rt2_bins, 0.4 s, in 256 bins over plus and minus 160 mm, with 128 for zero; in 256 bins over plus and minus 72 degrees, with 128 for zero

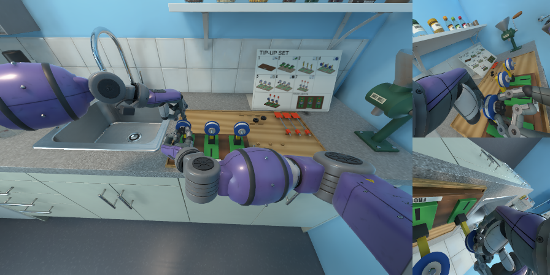R 498 94 122, 100 -1 5, 3 85 -53, 24, tips 15 27 124, 24 66 126, 7 66 125, -10 40 66. L 544 97 143, 15 -33 -93, -60 72 -35, 0, tips 21 -44 80, 17 -51 125, 6 -44 74, -10 -40 66. Base. Head 2 44. Camera 161 3 425, 72 3 -69, 4 -100 0

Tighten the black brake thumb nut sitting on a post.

0 128 128 128 79 129 126 240 128 133 127 127 125 127 128 126 127 128 128 126 128 128 128 128 128 128 255 128 128 128 128 128 128 128 128 128 128 128 128 128 128 128 128 128
